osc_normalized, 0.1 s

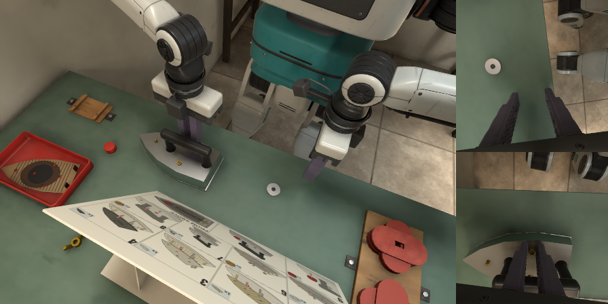R 401 -118 55, 4 0 -100, -3 100 0, 15. L 310 148 54, 0 0 -100, -99 -13 0, 46. Base. Camera 666 118 580, -46 -24 -86, -52 85 4

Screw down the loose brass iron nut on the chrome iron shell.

[0.005, -0.010, -0.003, 0.000, 0.001, 0.299, 0.89, 0.000, 0.000, 0.000, 0.000, 0.000, 0.000, 0.29, 0.000, 0.000, 0.000]
